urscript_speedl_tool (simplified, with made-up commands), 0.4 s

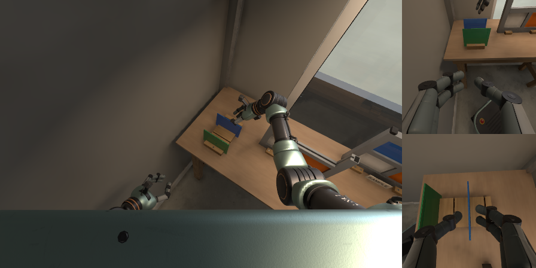R 164 724 493, -43 85 30, 58 0 82, 24, tips 0 -21 145, 12 20 147, -12 20 147. L -142 709 179, 45 62 64, 78 7 -62, 18, tips 0 18 145, 12 -17 146, -12 -17 146. Base. Head 0 61. Camera 1684, 0 87 49, 100 0 0

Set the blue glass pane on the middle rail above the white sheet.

right: speedl(in_tool([-0.010, 0.001, 0.047, 0.00, 0.00, 0.00]), a=5)
right: rq_move(207)
right: set_thumb([0.000, 0.000, 0.000])
right: set_index([0.000, 0.000, 0.000])
right: set_middle([0.000, 0.000, 0.000])
left: speedl(in_tool([0.000, 0.000, 0.000, 0.00, 0.00, 0.00]), a=5)
left: rq_move(219)
left: set_thumb([0.000, 0.000, 0.000])
left: set_index([0.000, 0.000, 0.000])
left: set_middle([0.000, 0.000, 0.000])
set_base([0.000, 0.000, 0.000])
set_head([0.00, 0.00])
